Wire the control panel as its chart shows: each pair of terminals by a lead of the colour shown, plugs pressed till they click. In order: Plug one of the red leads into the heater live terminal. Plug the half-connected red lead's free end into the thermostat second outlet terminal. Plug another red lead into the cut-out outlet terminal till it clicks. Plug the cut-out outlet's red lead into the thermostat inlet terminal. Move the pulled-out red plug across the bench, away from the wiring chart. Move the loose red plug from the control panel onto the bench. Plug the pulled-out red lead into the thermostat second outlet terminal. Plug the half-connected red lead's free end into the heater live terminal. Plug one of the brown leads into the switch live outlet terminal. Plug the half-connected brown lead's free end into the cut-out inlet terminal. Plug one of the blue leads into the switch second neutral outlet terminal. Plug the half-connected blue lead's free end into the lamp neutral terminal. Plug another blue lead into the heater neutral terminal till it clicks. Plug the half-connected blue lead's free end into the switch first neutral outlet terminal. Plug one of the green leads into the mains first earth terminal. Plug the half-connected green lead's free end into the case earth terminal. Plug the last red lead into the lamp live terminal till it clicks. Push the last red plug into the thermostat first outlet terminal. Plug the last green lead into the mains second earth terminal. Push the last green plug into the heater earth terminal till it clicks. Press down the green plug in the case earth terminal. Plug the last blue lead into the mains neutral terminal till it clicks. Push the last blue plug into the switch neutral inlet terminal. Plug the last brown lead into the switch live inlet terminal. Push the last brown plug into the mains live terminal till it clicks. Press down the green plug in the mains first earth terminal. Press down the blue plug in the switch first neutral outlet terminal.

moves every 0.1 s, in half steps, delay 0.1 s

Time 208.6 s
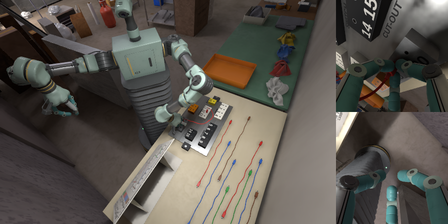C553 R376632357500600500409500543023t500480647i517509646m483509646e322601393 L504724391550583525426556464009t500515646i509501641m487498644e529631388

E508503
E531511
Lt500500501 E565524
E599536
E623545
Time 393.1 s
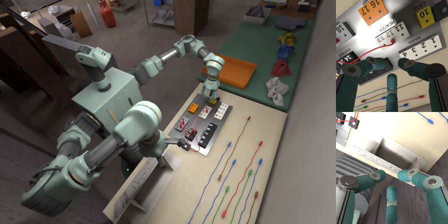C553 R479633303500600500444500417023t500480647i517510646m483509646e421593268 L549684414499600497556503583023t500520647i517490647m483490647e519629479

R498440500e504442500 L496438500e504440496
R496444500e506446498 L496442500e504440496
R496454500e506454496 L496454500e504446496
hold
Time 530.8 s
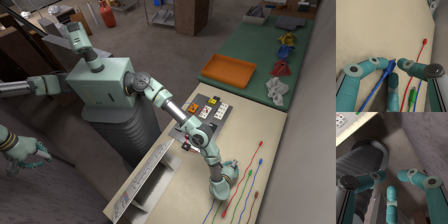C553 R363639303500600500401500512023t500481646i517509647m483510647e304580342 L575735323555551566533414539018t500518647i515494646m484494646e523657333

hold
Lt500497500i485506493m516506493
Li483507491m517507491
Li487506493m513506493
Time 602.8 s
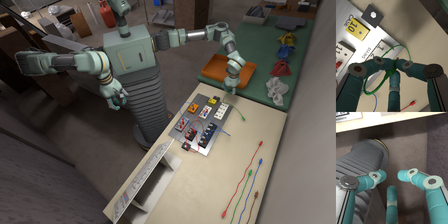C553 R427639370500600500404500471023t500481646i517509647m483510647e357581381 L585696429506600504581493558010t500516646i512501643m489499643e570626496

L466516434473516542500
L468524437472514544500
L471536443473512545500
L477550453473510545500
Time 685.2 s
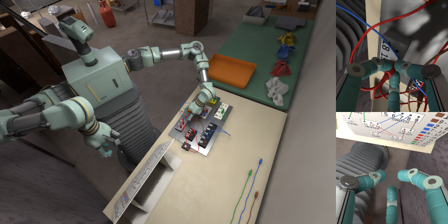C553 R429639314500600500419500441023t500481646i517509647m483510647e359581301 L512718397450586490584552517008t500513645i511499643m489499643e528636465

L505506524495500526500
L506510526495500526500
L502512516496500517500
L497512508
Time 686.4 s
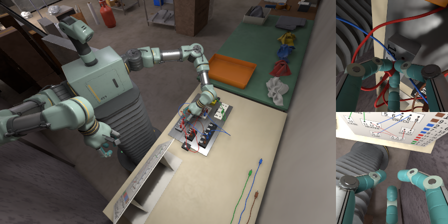C553 R429639314500600500419500441023t500481646i517509647m483510647e359581301 L509721399439579488577562516008t500513645i511499643m489499643e527639464

L511492506
L516488508
L516488508
L511490506
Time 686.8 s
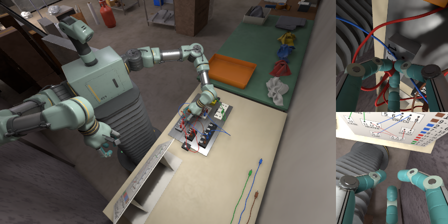C553 R429639314500600500419500441023t500481646i517509647m483510647e359581301 L510721399439578488577562516008t500513645i511499643m489499643e527638464

L506492504
hold
hold
hold
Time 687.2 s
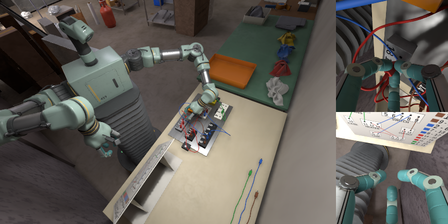C553 R429639314500600500419500441023t500481646i517509647m483510647e359581301 L511720400439578488577562516008t500513645i511499643m489499643e527638465

L496496502500486500500
L497496503500472500500
L495498504500462500500
L496498506500458500500
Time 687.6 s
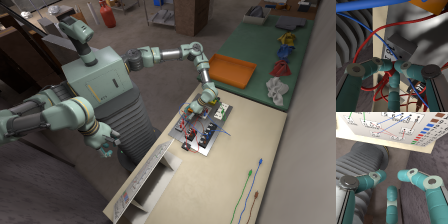C553 R429639313500600500419500441023t500481646i517509647m483510647e359581301 L512720400441578482575562524008t500513645i511499643m489499643e526638469

L496496506500456500500
L495496504500456500500
L494496502498468501500
hold
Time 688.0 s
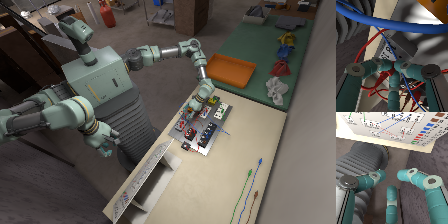C553 R429639314500600500419500441023t500481646i517509647m483510647e359581301 L511720400446578469567562541008t500513645i511499643m489499643e524637476

hold
L497496499500498500500
hold
hold
hold
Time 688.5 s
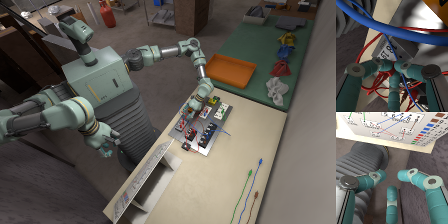C553 R429639314500600500419500441023t500481646i517509647m483510647e359581301 L511720400447578467566562543008t500513645i511499643m489499643e524637477

L496502502
L496506502
L496508502502500499500
L496506502
L498506501
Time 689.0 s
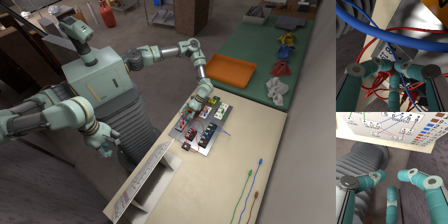C553 R429639314500600500419500441023t500481646i517509647m483510647e359581301 L511721400447578467566562543008t500513645i511499643m489499643e524637476

L498506501
L498506501
L498506501
L496508502
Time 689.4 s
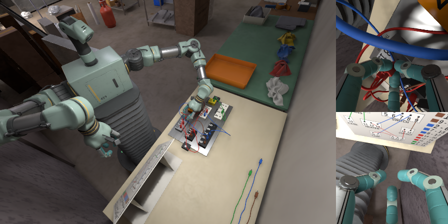C553 R429639314500600500419500441023t500481646i517509647m483510647e359581301 L511722400447578468566562543008t500513645i511498643m489498643e524638476

L496510502
hold
hold
hold
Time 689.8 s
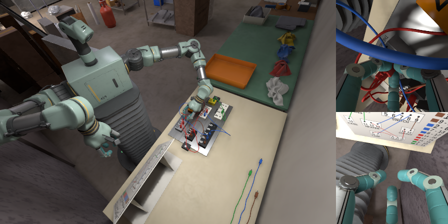C553 R429639314500600500419500441023t500481646i517509647m483510647e359581301 L511723400447578467566562543007t500512645i511498643m489497643e524638476

hold
L498506501
L498510501
L498512501
L497512503
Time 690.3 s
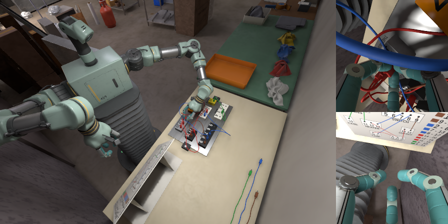C553 R429639314500600500419500441023t500481646i517509647m483510647e359581301 L512724400447578467566562543007t500512645i511497643m489497643e524638475

L496512502
L496512502
hold
hold
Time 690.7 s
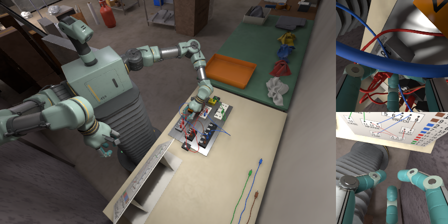C553 R429639314500600500419500441023t500481646i517509647m483510647e359581301 L512724400447578467566562543007t500511645i511496643m489496643e524639475

hold
hold
L496502502i488504493m512504493
L496498502501500497500i496501498m504502498
L494492500508500488500t500501500i501500500m499500500
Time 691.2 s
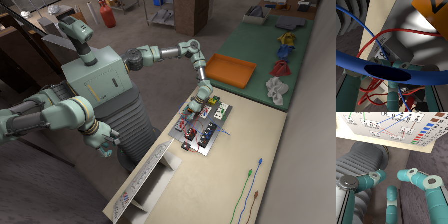C553 R429639314500600500419500441023t500481646i517509647m483510647e359581301 L512725400447578467566562543007t500511644i511496643m489496643e524639475

L493486499516502476500t500502500i502499500m498499500
L490478496520502466500t500504500i502499500m498498500
L489474494523500460500
L489472494524500460500i501499500
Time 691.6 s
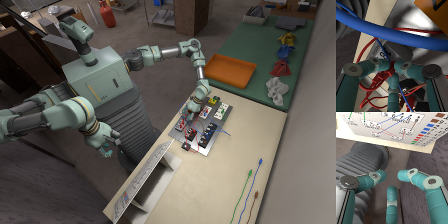C553 R429639314500600500419500441023t500481646i517509647m483510647e359581301 L511723400457586474573550547012t500513644i514495643m486495643e524637475

L491474495524500460500i499500500e512480471
L493474494524500460500
L493476494524500458500t500503501i501498501m499499501
L492476492523500460500t500505501i503496502m498497502
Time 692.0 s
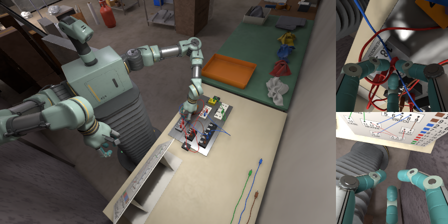C553 R429639314500600500419500441023t500481646i517509647m483510647e359580301 L511720400480597488582524552014t500515645i513495643m486494643e526633471

L493476494521500463500t500505502i504496503m497496503
L494480496515500472500i504496502
L495488498t500502501
Li501498501m499499501
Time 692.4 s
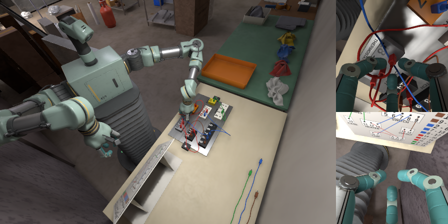C553 R429639313500600500419500441023t500481646i517509647m483510647e359580301 L511717399496600497584505554024t500520647i517491646m483491646e528632465

Li501499501
L498498501502500499500
hold
hold
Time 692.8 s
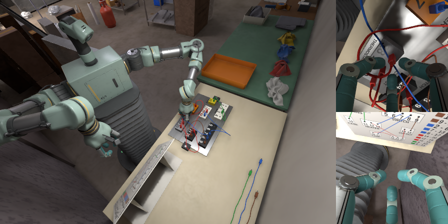C553 R429639314500600500419500441023t500481646i517509647m483510647e359580301 L511717399497600498584504554026t500521647i518490647m482490647e528632464

hold
L496502502t500495500i496502500m505503500
L495506504
Lt500495500i495503500m505503500
L497504503t500495500i495503500m505503500
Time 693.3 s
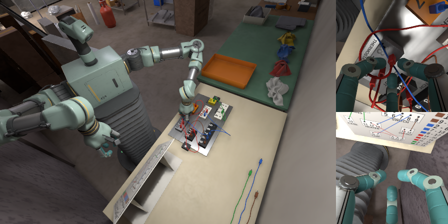C553 R429639314500600500419500441023t500481646i517509647m483510647e359580301 L510718399497600498584503553019t500517647i516491647m485492647e528632464

Lt500495500i495503500
Lt500497499i496502498m505502498
Lt500490495i487507492m514508492
L498498501t500499500i499501500m501500500
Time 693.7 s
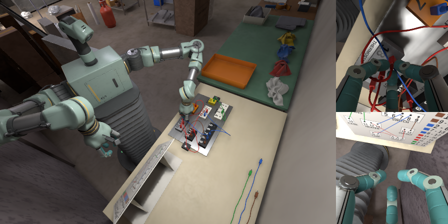C553 R429639314500600500419500441023t500481646i517509647m483510647e359580301 L510718400497600498584503554008t500512647i511494647m490494647e528633464

Lm498499501
Lt500499500i498500500m503501499
L496500502t500494497i491504495m510505495
Lt500493496i490505494m511506494
Lt500496498i493504496m508504496
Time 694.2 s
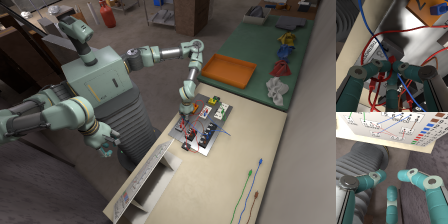C553 R429639314500600500419500441023t500481646i517509647m483510647e359580301 L511719400497600498584503554002t500509645i508495645m493496646e528633464

Lt500497499i495502498m505503498
Lt500498499i496502498
L498498501i497501498m504502498
Lt500499500i498501499m503501499
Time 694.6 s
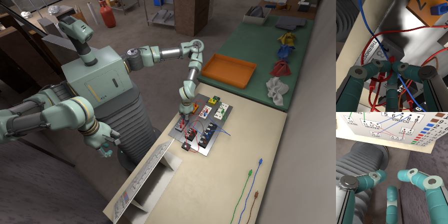C553 R429639314500600500419500441023t500481646i517509647m483510647e359580301 L510719400497600498584503553002t500509646i509496646m493496646e528633464

Li498500499m502501499
L498500501t500499500i498500500
L498504501t500499500i499500500
L498508501t500501500m501501500
L498510501
L496514502i499500500
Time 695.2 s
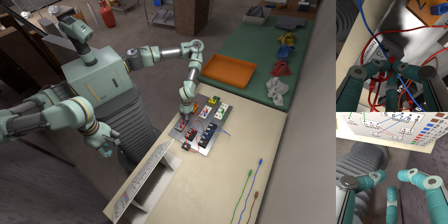C553 R429639314500600500419500441023t500481646i517509647m483510647e359580301 L511719399497600498584503553003t500510646i510495646m493496646e528633464

L496516502m500500501
L497518503t500499500m500500501
Lt500498499i497500499
L499514507t500497499i496500499m501500500
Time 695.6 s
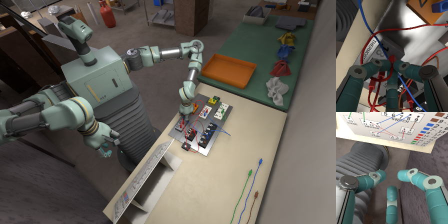C553 R429639313500600500419500441023t500481646i517509647m483510647e359580301 L510719399497600497584504553003t500511646i510496646m494498645e528633463

L499508507
L499502507i496501499
L498498505t500496499i495502499m503501500
L498496505t500497499i496502498
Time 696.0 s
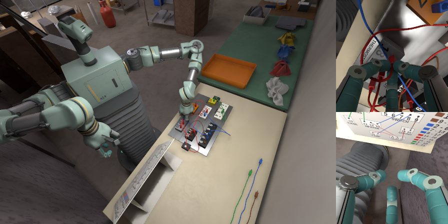C553 R429639313500600500419500441023t500481646i517509647m483510647e360581301 L511719399497600498584504553003t500511646i510495646m494497645e528633464

Lm502501500
L495496504t500498499i497501498
Lt500499499i498501499m501501500
Lm501500500
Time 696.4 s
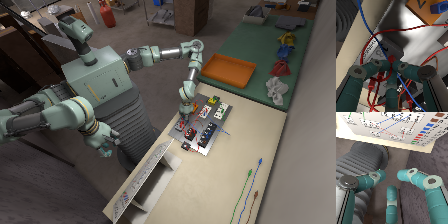C553 R429639313500600500419500441023t500481646i517509647m483510647e359580301 L511719399497600498584504553003t500510646i510495646m494496646e528633464

Lt500499500m501500500
Lt500499500i499501500m501500500
Lt500501500i501499500m498499500
Lt500506500i505497500m494496500
Lt500509500i507496500m491494500
Lm492495500
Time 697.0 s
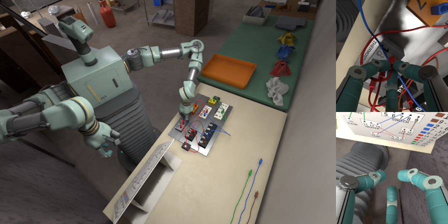C553 R429639314500600500419500441023t500481646i517509647m483510647e359580301 L510719400497600498584503554010t500514647i512493646m490494646e528633464

hold
hold
hold
L498494501
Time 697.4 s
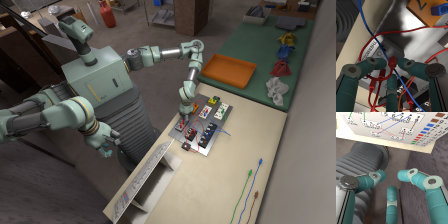C553 R429639314500600500419500441023t500481646i517509647m483510647e359580301 L510719400497600498584503554022t500519647i516491646m483490646e528633464

L498478501
L498460501
L498434501500506500500
L498420501500514500500e500466511
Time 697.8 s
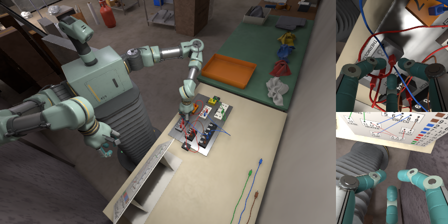C553 R429639314500600500419500441023t500481646i517509647m483510647e359580301 L511716400497600498584503554023t500519647i516491647m483490646e528632465

L497422499500528500500
L498432494500540500500
L496446491500548500500
L495452489500552500500
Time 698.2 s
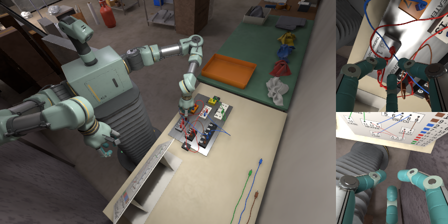C553 R429639314500600500419500441023t500481646i517509647m483510647e359580301 L511704399497600498591504540023t500519647i517491647m483490646e527628467

L494456485499552498500
L494456485501552497500
L493458483501552497500
L494458481502552499500
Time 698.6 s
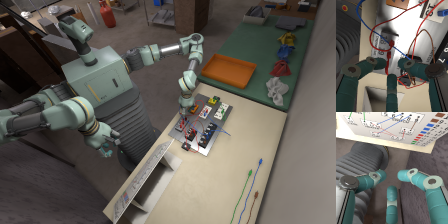C553 R429639314500600500419500441023t500481646i517509647m483510647e359580301 L510698397497600499599503513023t500519647i517491647m483490646e528625465

L494458481500554500500
L494458481500554500500e503474471
L494458481499554498500e503468475
L494458481499552498500
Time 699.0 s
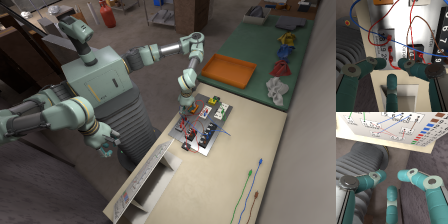C553 R429639314500600500419500441023t500481646i517509647m483510647e359580301 L510692394497600500599503484023t500519647i517491647m483490646e528621462

L494458481500552500500
L493458479500552500500
L494460481500552500500
L493460479499552498500
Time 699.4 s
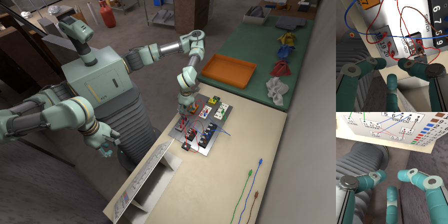C553 R429639314500600500419500441023t500481646i517509647m483510647e359580301 L509685391498600501590502456023t500519647i517491647m483490646e529616458

L494460481499552498500
L493458479499552498500
L494458481500554500500
L493458479500554500500
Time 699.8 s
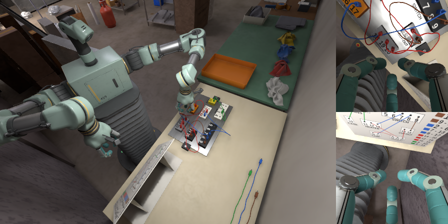C553 R429639314500600500419500441023t500481646i517509647m483510647e359580301 L509679387499600501572502430023t500519647i517491647m483490646e528612454

L493460479500554500500
L493460479500552500500
L494458481500552500500
L494458481497552499500
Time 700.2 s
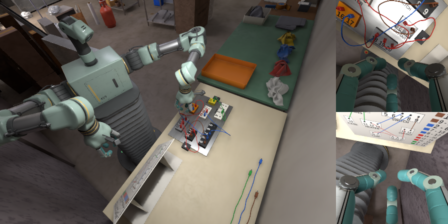C553 R429639314500600500419500441023t500481646i517509647m483510647e359580301 L508674384499600501551502414023t500519647i517491647m483490646e528609451

L493458479497552499500
L494460481497552499500e493468477
L493460479500552500500
L494460481500554500500
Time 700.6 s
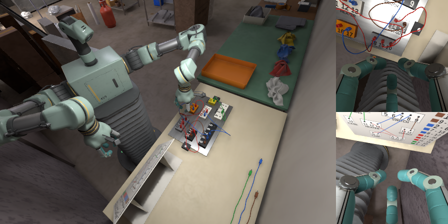C553 R429639314500600500419500441023t500481646i517509647m483510647e359580301 L508667381500600501525501403023t500519647i517491647m483490646e527604449

L494460481500554500500
L494460481500552500500
L493458479500552500500
L493458479500552500500
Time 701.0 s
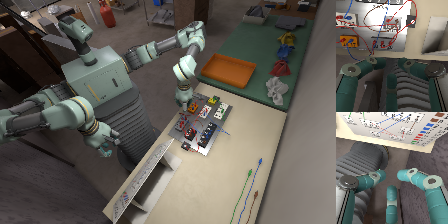C553 R429639313500600500419500441023t500481646i517509647m483510647e359580301 L507662378500600501496501400023t500519647i517491647m483490646e526599446

L493458479498554501500
L494458481497552499500
L494458481498552501500
L494458481500552500500
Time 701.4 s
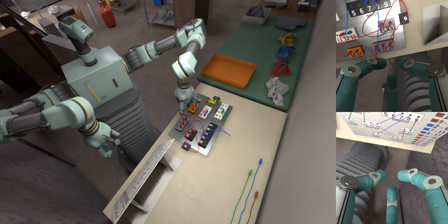C553 R429639313500600500419500441023t500481646i517509647m483510647e359580301 L507655374500600500468500405023t500519647i517491647m483490646e525595443

L494460481500544500500
L492462482500534500500
L495472487
hold
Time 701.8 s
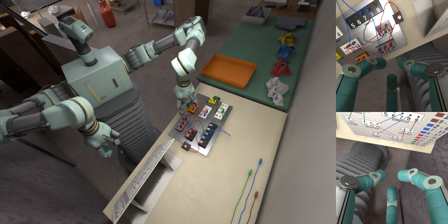C553 R429639313500600500419500441023t500481646i517509647m483510647e359580301 L506650371499600500447500415023t500519647i517491647m483490646e523592440

hold
hold
hold
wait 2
B500501496
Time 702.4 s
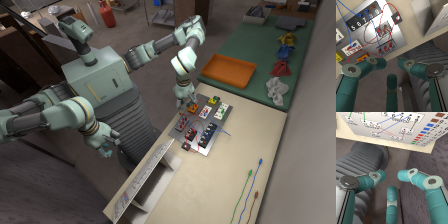C553 R429639314500600500419500441023t500481646i517509647m483510647e359580301 L506648370499600500445500416023t500519647i517491647m483490646e522590439

B499504488
B499507478
B498510468
B498513460
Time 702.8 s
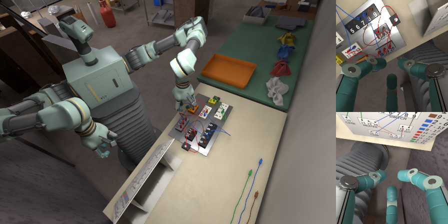C553 R426639313500600500417500445023t500481646i517509647m483510647e357580303 L505648367499600500442500419023t500519647i517491647m483490646e524590436

B498516452
B498518444
B497520437
B497522431
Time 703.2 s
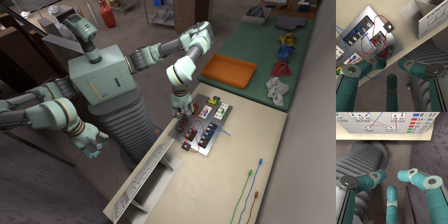C553 R415639314500600500410500457023t500481646i517509647m483510647e346580313 L502648355499600500431500428023t500519647i517491647m483490646e530590422

B498524425
B498525420
L498498501 B497526417
B497527415
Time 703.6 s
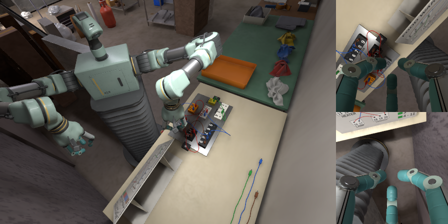C553 R397639317500600500402500481023t500481646i517509647m483510647e329580336 L491648337500600501415500447023t500519647i517491647m483490646e535590392

B497528414
B497528413
B497527413
B497527415
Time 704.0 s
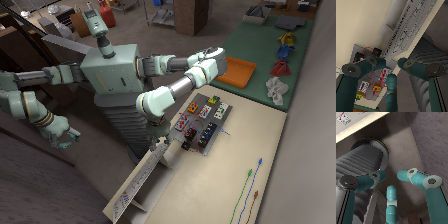C553 R381639326500600500400500506023t500481646i517509647m483510647e319580360 L477648322500600501405500470023t500519647i517491647m483490646e532590365

B497526418
B498525421
B498524426
B497522431
